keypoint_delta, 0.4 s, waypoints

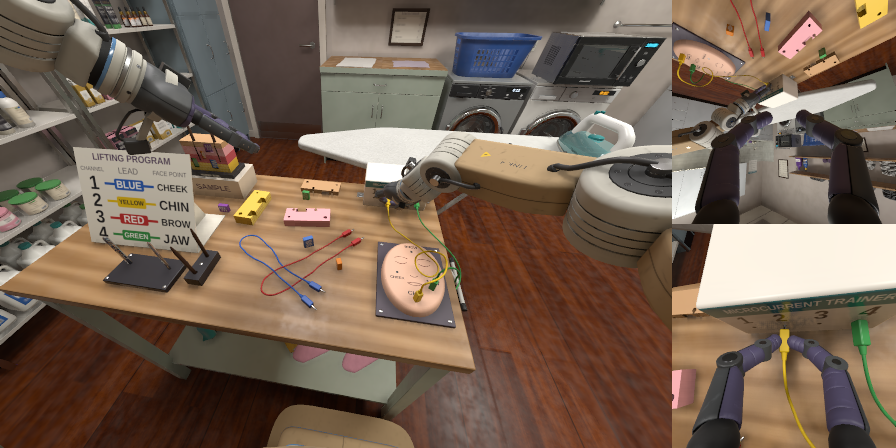R 155 415 532, -7 74 66, 96 24 -17, 5, tips 0 -11 145, 0 11 145. L -154 167 380, 55 70 46, -63 0 77, 27, tips 0 22 146, 0 -21 147. Base. Camera 459, 0 69 73, 100 0 0

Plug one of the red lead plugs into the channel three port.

R501501507505500499495498501t500527484i500462475 L500500500i500501500
